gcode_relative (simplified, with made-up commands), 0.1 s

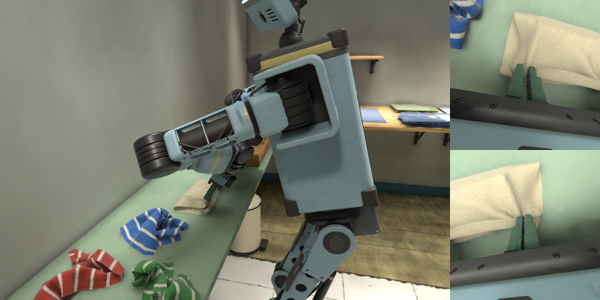R 306 -98 50, 53 2 -85, 0 -100 -2, 2. L 308 69 53, 54 0 -84, -1 -100 0, 8. Base. Camera -40 988 548, 28 -90 -32, -96 -28 -3

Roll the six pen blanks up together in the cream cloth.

T1 G91 G1 X-3.5 Y-0.1 Z-0.9 A0.4 B0.5 C0.0 S0.4
T2 G91 G1 X-3.6 Y-0.4 Z0.6 A0.0 B1.0 C-0.1 S7.5
